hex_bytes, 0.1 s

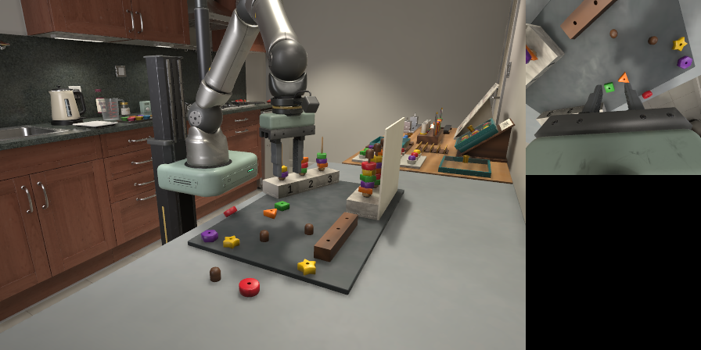R 50 191 695, 0 100 1, -87 0 -50, 40. Base. Camera 314, 0 28 96, 100 2 0

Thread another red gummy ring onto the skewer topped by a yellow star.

8C08E58388047F7776A1F800800800
